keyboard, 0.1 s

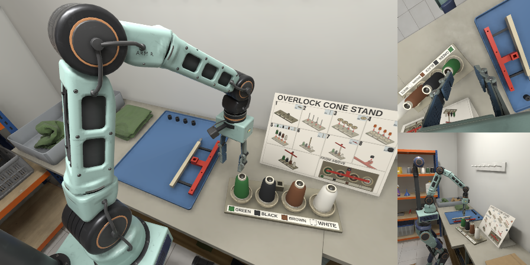R 50 579 461, -6 99 -8, -79 1 62, 57. Base. Camera 757, -8 68 73, 99 11 0

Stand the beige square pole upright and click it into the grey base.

> a14 f5 w17 k3 q1 j2 x23
